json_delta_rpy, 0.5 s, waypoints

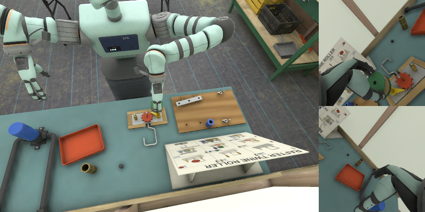R 449 -255 1096, 0 0 -100, 100 0 0, 81, tips 13 -10 103, 18 89 104, 3 90 105. L 506 134 958, 0 0 -100, -100 0 0, 49, tips 13 -6 105, 20 -66 105, 5 -68 105. Base. Camera 821 86 1545, -46 9 -88, 16 99 2

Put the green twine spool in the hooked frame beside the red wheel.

{"right": {"position": {"x": -0.1, "y": -0.7, "z": -0.2}}, "left": {"position": {"x": 0.5, "y": -48.9, "z": -20.7}, "rotation": {"roll": -0.2, "pitch": -0.1, "yaw": -0.1}, "grip": 0.43, "thumb": {"thumb_x": 0.7, "thumb_y": -10.9, "thumb_z": -0.9}, "index": {"index_x": -1.2, "index_y": 5.2, "index_z": -1.2}, "middle": {"middle_x": 0.0, "middle_y": 5.3, "middle_z": -1.0}}, "base": {"forward": 0.2, "left": 0.0, "turn_left": 0.0}}
